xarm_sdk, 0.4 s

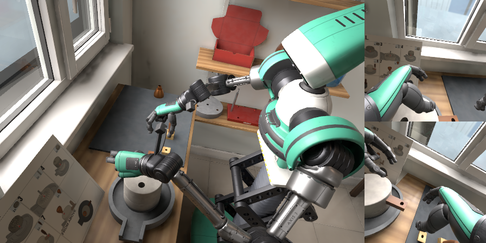R 477 -22 190, 8 22 -97, 99 -13 5, 56, tips 15 11 125, 23 82 126, 6 82 126, -10 40 66, -22 39 60. L 565 140 215, 12 -70 -71, -99 -17 0, 65, tips 15 -6 124, 23 -87 126, 6 -87 125, -10 -40 66, -21 -39 59. Base. Camera 454 682 849, -6 -76 -64, -99 -5 14
right.set_servo_cartesian([477.4, -22.0, 190.0, 177.0, -13.0, 83.1])
right.set_gripper_position(496)
right.move_thumb(15.1, 11.2, 124.8)
right.move_index(23.3, 82.4, 125.6)
right.move_middle(6.3, 82.2, 125.6)
right.move_ring(-10.2, 40.2, 66.1)
right.move_little(-21.5, 38.8, 59.6)
left.set_servo_cartesian([564.9, 139.8, 215.5, -179.7, -45.1, -80.3])
left.set_gripper_position(579)
left.move_thumb(15.3, -6.3, 124.3)
left.move_index(23.4, -86.9, 125.6)
left.move_middle(6.1, -86.6, 125.2)
left.move_ring(-10.1, -40.1, 65.7)
left.move_little(-21.0, -39.0, 59.1)
base.move(0.0, 0.0, 0.0)

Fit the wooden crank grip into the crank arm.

right.set_servo_cartesian([449.7, -121.3, 181.4, 176.9, -28.4, 77.8])
right.set_gripper_position(492)
right.move_thumb(15.0, 12.1, 124.8)
right.move_index(23.3, 82.6, 125.7)
right.move_ring(-10.2, 40.2, 65.6)
right.move_little(-21.3, 38.7, 59.7)
left.set_servo_cartesian([564.7, 140.0, 215.6, -179.6, -45.0, -80.3])
left.set_gripper_position(578)
left.move_thumb(15.3, -6.4, 124.3)
left.move_index(23.3, -87.1, 125.6)
left.move_middle(6.0, -86.2, 125.1)
left.move_ring(-10.2, -40.3, 66.3)
left.move_little(-21.1, -39.2, 59.9)
base.move(-0.1, 0.1, 0.0)
